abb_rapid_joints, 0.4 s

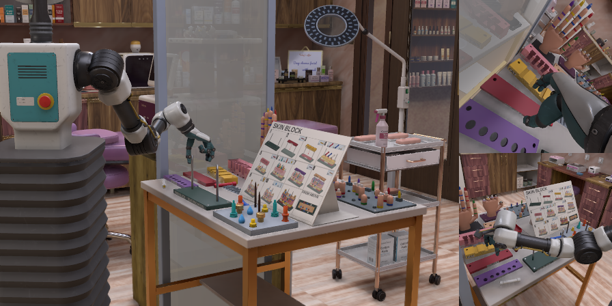R joints 37 11 65 -20 -77 52, 591 -411 90, 0 -1 -100, 56 -83 1, 69, tips 15 5 124, 24 89 125, 6 89 125, -10 40 66, -21 39 60. Torso joints 384. Base. Camera -1850 -622 588, 98 4 -19, 4 -100 0
MoveAbsJ [36.5,11.1,64.9,-20.3,-77.2,51.6], vmax, fine, tool0;
g_MoveTo 68.8;
Set_thumb [15.0,5.1,124.4];
Set_index [23.6,88.6,125.4];
Set_middle [6.0,89.3,125.3];
Set_ring [-10.0,40.1,66.3];
Set_little [-21.3,38.9,59.8];
Set_torso [383.7];
Set_base [0.0,0.0,0.0];

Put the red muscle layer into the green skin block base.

MoveAbsJ [39.6,10.7,55.0,-23.5,-72.4,58.0], vmax, fine, tool0;
g_MoveTo 69.2;
Set_thumb [15.1,5.0,124.4];
Set_index [23.6,88.8,125.7];
Set_middle [6.0,88.8,124.9];
Set_ring [-10.1,40.2,66.5];
Set_little [-20.5,38.9,59.9];
Set_base [0.0,-0.1,0.0];
